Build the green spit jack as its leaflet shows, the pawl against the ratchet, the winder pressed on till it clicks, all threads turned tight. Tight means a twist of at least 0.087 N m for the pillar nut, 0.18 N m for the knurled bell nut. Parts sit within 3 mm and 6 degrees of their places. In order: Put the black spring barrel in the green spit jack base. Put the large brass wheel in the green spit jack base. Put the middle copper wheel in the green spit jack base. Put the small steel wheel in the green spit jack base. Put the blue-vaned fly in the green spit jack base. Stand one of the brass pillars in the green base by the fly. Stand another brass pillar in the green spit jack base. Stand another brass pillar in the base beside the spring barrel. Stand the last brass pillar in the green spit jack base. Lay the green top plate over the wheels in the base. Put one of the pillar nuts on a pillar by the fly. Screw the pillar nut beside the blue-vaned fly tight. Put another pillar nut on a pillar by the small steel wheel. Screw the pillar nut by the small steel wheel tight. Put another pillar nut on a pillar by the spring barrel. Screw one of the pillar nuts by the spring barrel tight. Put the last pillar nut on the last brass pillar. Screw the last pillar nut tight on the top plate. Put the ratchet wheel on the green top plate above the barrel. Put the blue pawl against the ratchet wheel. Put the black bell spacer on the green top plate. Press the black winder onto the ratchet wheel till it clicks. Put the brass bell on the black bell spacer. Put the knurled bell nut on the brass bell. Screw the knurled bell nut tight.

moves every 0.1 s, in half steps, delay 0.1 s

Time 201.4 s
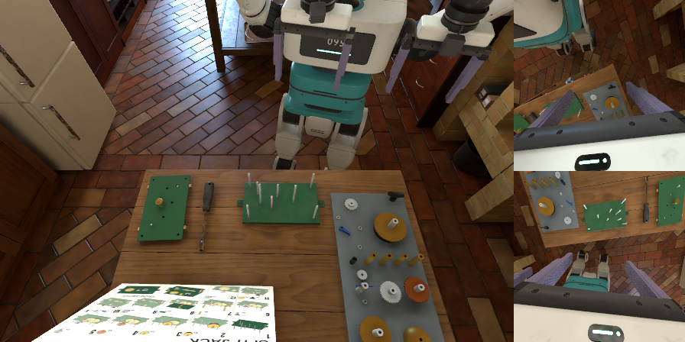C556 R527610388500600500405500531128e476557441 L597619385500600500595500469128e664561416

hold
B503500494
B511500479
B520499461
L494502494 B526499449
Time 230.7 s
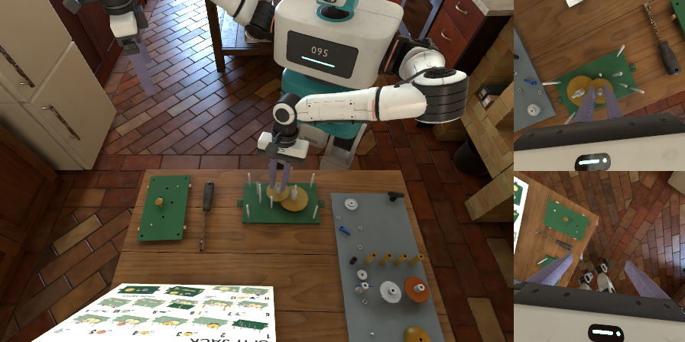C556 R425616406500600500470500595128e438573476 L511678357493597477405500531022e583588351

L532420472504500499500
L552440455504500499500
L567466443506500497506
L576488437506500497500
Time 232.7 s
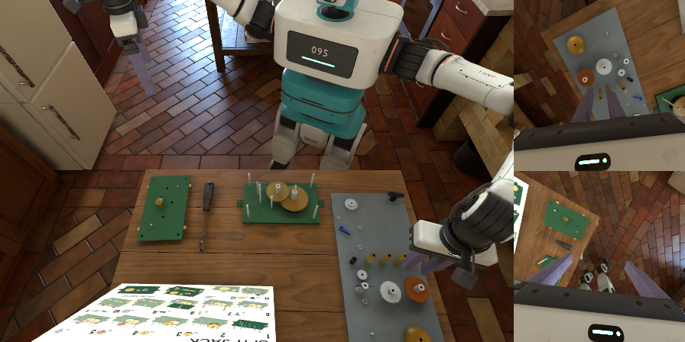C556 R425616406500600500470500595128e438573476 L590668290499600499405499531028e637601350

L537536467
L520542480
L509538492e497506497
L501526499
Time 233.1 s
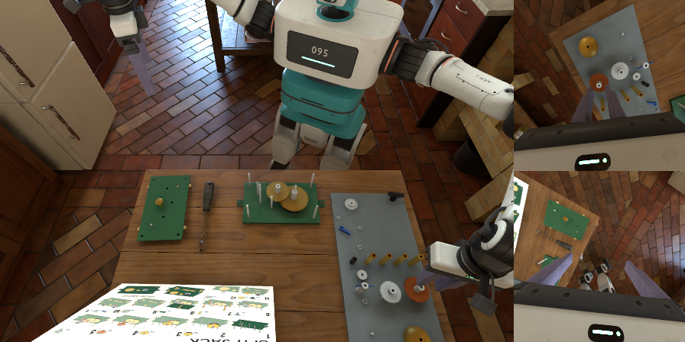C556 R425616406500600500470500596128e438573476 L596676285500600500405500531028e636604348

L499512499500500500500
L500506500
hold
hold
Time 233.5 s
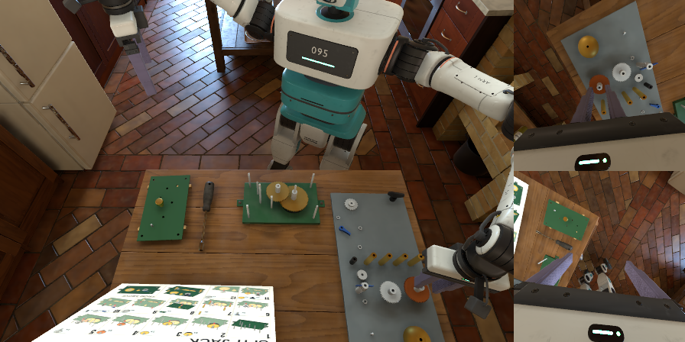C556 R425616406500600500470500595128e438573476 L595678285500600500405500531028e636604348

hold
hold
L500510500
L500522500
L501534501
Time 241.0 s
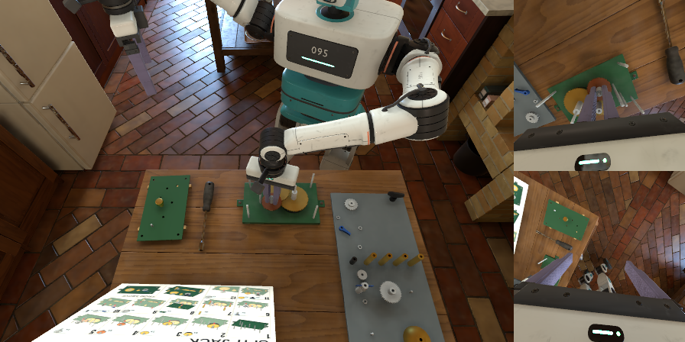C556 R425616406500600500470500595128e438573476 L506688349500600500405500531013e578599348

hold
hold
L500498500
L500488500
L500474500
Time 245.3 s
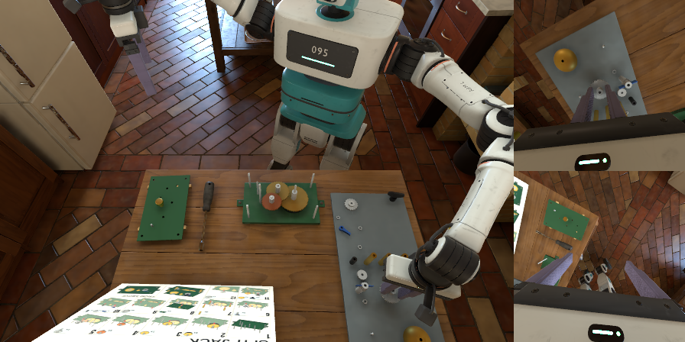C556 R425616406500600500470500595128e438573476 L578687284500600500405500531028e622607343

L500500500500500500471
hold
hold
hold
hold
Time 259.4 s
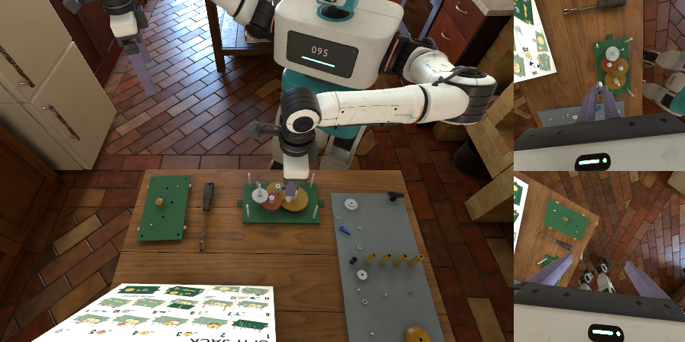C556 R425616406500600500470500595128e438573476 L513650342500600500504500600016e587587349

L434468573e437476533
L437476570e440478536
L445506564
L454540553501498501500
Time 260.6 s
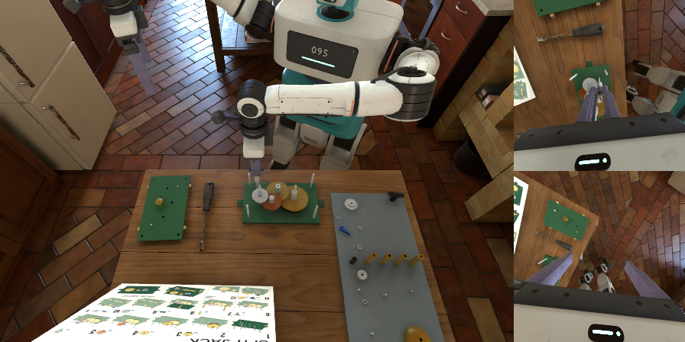C556 R425616406500600500470500595128e438573476 L495666362500600500503500600016e570592354

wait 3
L501502499
L501506499
L501510499
L500510500
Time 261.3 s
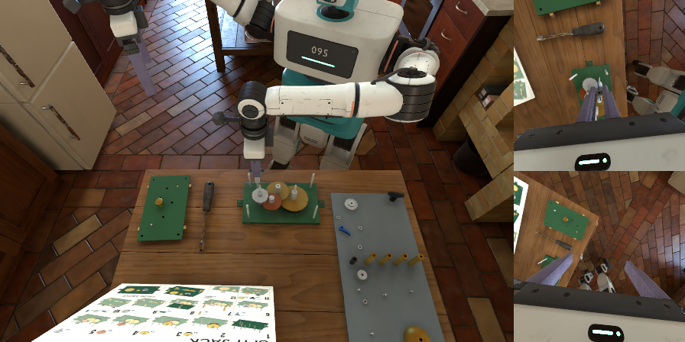C556 R425616406500600500470500595128e438573476 L495667362500600500503500600016e570593354

L500510500
L500510500
L500506500
hold
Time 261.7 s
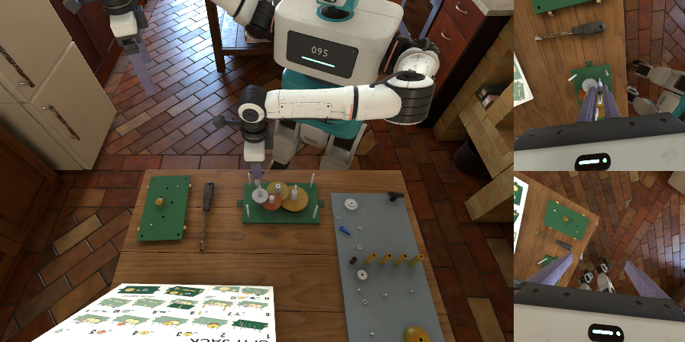C556 R425616406500600500470500595128e438573476 L495669362500600500503500600016e570594354

hold
L500510500
L500524500
L500542500
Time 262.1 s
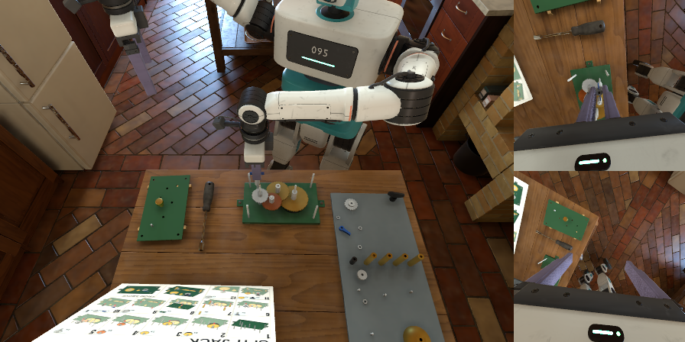C556 R425616406500600500470500595128e438573476 L495671362500600500503500600016e570595353

L500556500
L500556500
L500550500
L500534500
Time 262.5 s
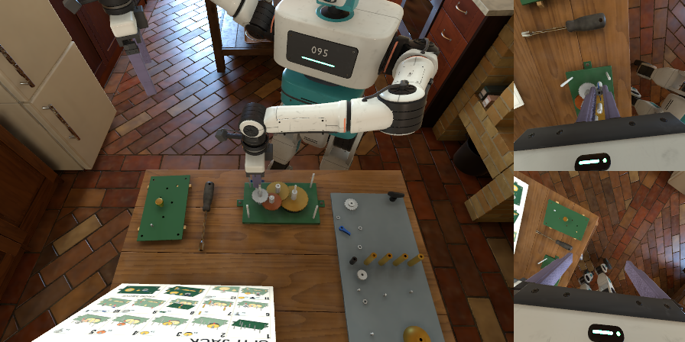C556 R425616406500600500470500595128e438573476 L495683362500600501503499600016e568601352

L501518499499500501510
L501506499500500500506
L501502499
hold
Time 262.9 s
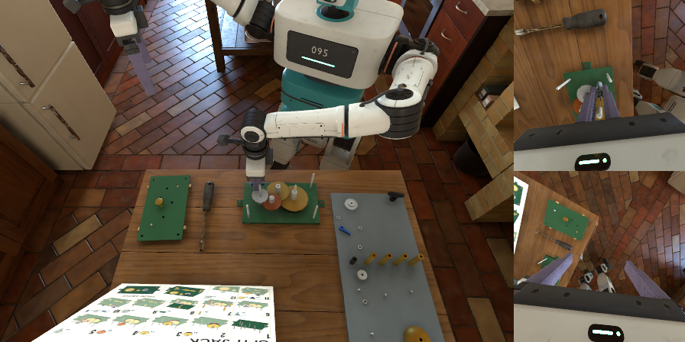C556 R425616406500600500470500595128e438573476 L495686362500600500503500600022e568602352

L500498500
L499488501
L499472501
L500448500
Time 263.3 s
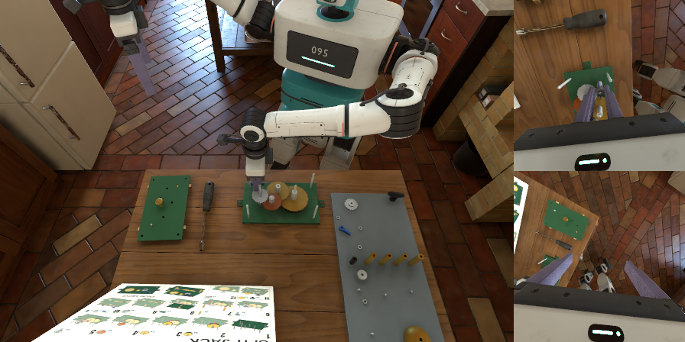C556 R425616406500600500470500595128e438573476 L495683362500600500503500600022e569601352

L501426499e508458509
L501408499
L506398494500502500500
L524406482500504500500
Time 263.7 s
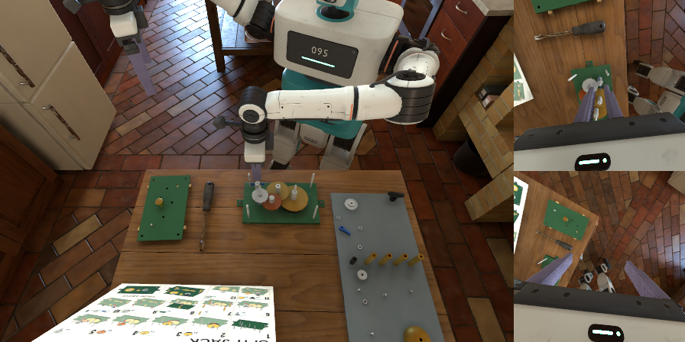C556 R425616406500600500470500596128e438573476 L496664361500600500503500600022e571591354

L544422468500506500506
L566454453501510499500
L579486440500512497500
L584506435499512499500
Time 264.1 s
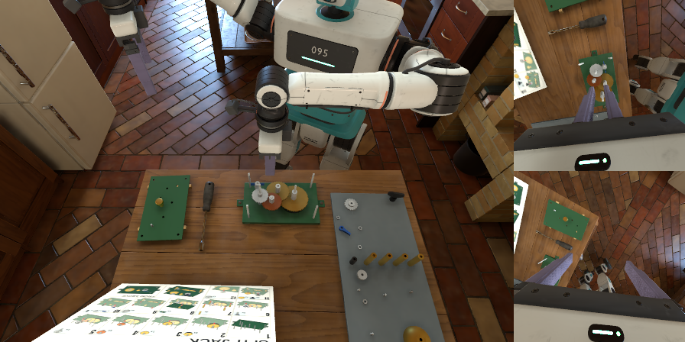C556 R425616406501600500470500595128e438573476 L509653351500600500510500599023e585587350

L586514436500512500500
L586518436501512499500e582512481
L587518435500512497500
L586516436499514499500
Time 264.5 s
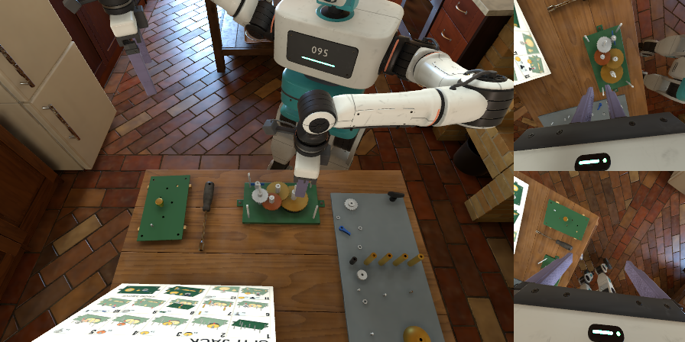C556 R425616406500600500470500595128e438573476 L529656337500600500519500598028e603590346

L586516436500514500500
L586516436501512499500
L586516436500512497500
L586516436499512499500
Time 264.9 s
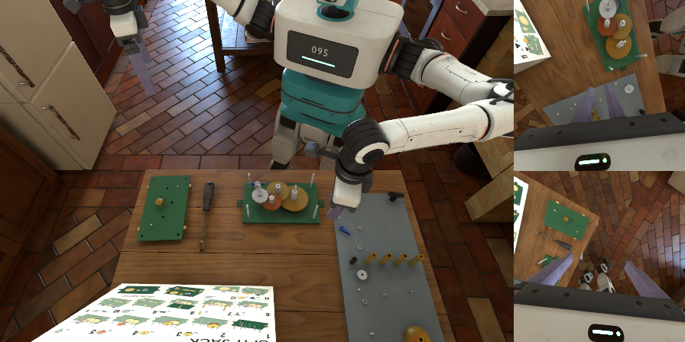C556 R425616406501600500470500595128e438573476 L548659323500600500530500596028e619596345

L586516436499512499500e556514509
L579520440500512500500
L569524447500510500500
L556542457499508499500
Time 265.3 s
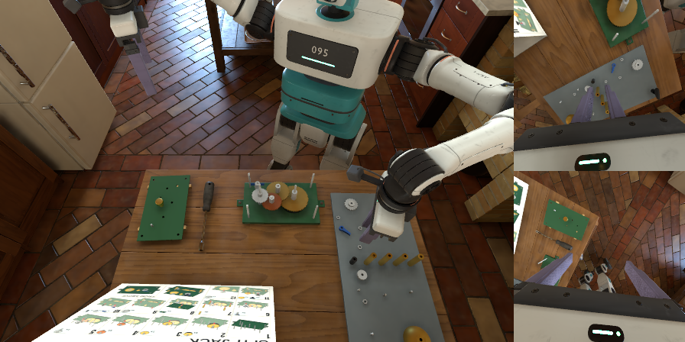C556 R425616406501600500470500595128e438573476 L565664310499600501538500593028e631600347

L541558468499506499500
L523558483
L509548494
L501530499
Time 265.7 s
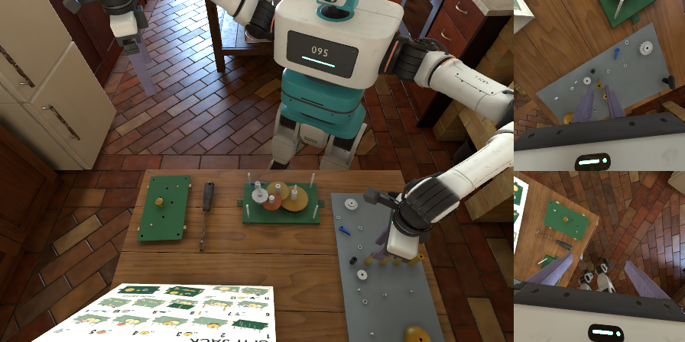C556 R425616406500600500470500595128e438573476 L571676305500600500540500591028e634605347

L499514499
hold
hold
L500500500
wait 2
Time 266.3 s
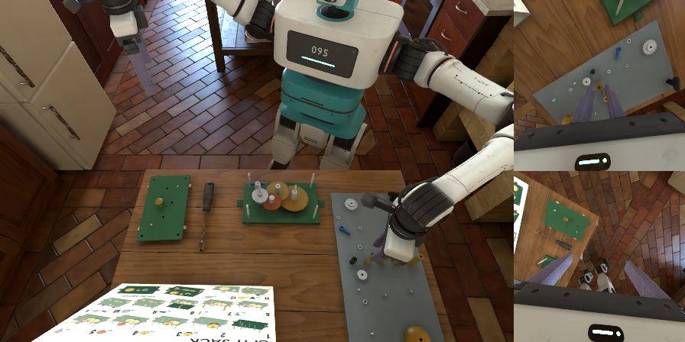C556 R425616406500600500470500595128e438573476 L571678305500600500540500592028e634606347

L500510500
L500522500
L500534500
L500542500
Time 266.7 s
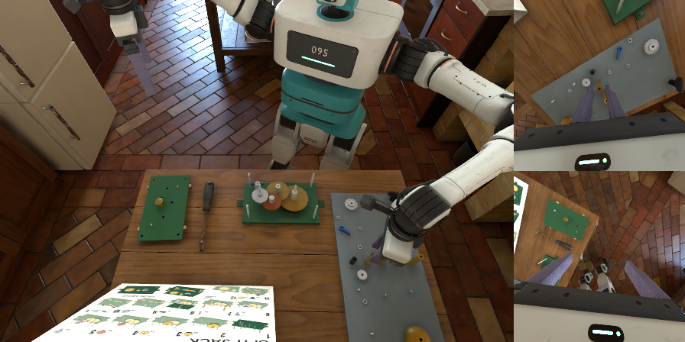C556 R425616406500600500470500595128e438573476 L571682305500600500540500592028e634608347

L500536500
L500526500e494502497
L500514500
hold
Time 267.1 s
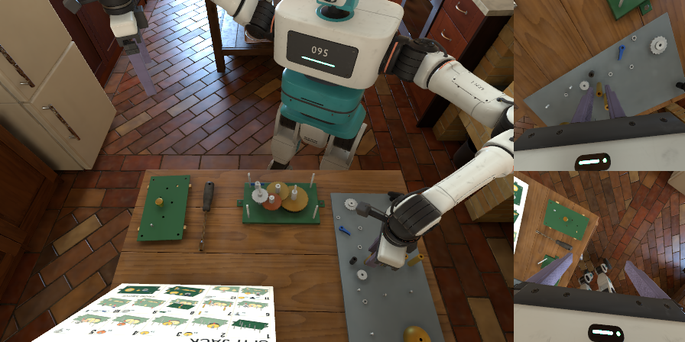C556 R425616406500600500470500595128e438573476 L571688305500600500540500592028e633609346

hold
L500500500500502500472
hold
hold
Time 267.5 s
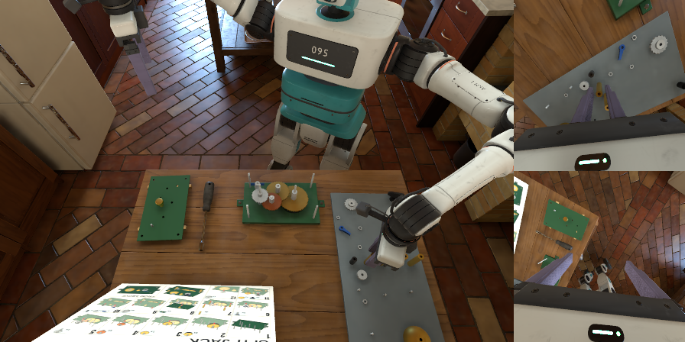C556 R425616406500600500470500595128e438573476 L571688305500600500541500591028e633609346

hold
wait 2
L500498500
L500490500
L500480500
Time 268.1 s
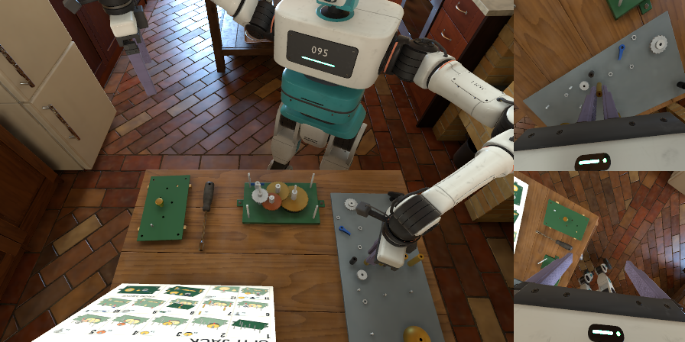C556 R425616406500600500470500595128e438573476 L571688305500600500541500591013e633609346

L500470500
L499460501
L493440504
L486424511
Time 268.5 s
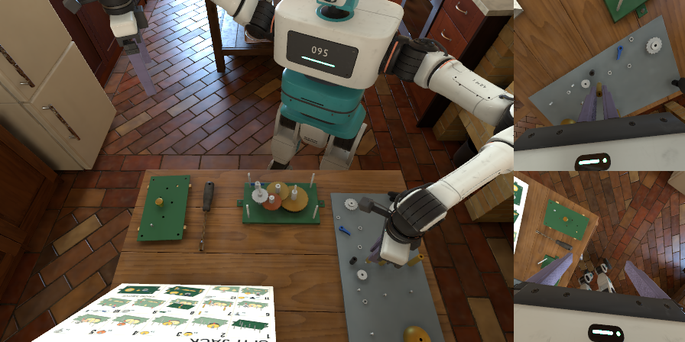C556 R425616406500600500470500595128e438573476 L571680305500600500541500591013e633606347

L470420524500502500500
L453430538501504499500
L436450549501504499500
L426468558500504500500e455472494
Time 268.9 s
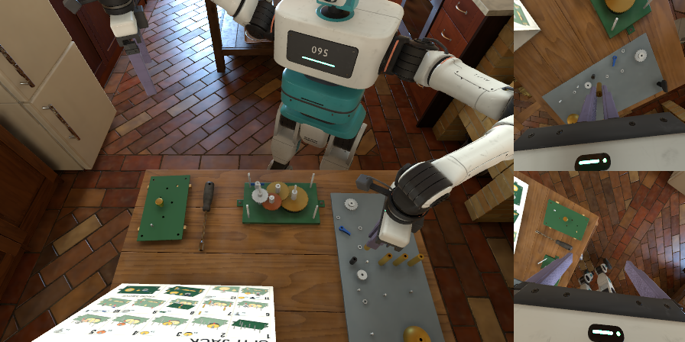C556 R425616406500600500470500595128e438573476 L563664312500600500543500590013e628600346

L421478563500506500500e451472495
L420484564500506500500
L418486562501506501500
L418486562501506501500
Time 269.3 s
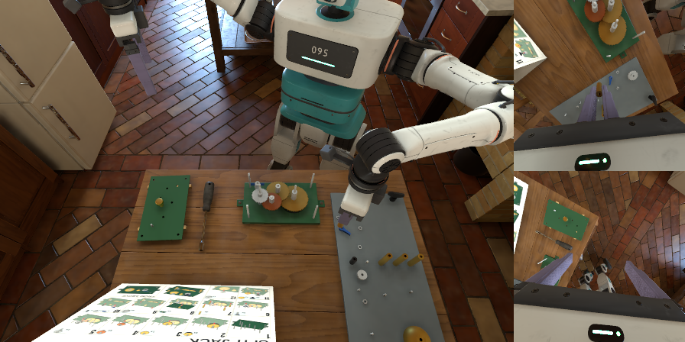C556 R425616406500600500470500595128e438573476 L545660325501600500546500589013e616595345

L418486562501506501500
L417486564500506500500
L418486562499506501500e426478510
L418486562500506503500e428480515
